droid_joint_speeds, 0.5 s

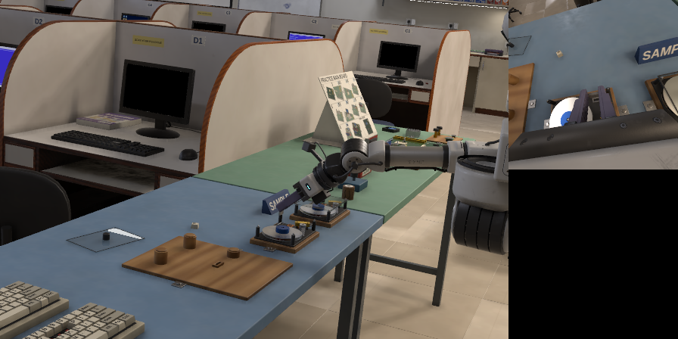R joints 104 98 -93 115 -105 40 28, 711 -341 74, 73 -9 -68, -11 -99 1, 19. Torso joints 551. Camera 241 1366 578, 30 -93 -23, -94 -33 8

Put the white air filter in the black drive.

[-0.01, -0.02, -0.03, -0.02, 0.00, -0.01, -0.02, 0.86, 0.000]
